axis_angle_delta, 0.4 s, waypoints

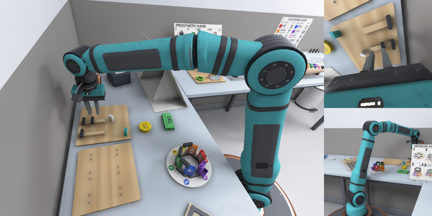R 623 -486 869, -1 1 -100, 96 -29 -1, 21. Camera 639 74 1353, -40 -65 -65, -89 44 10

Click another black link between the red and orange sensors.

position: 1.4 -1.4 -2.8; rotation: -0.04 -0.11 0.99 3.7
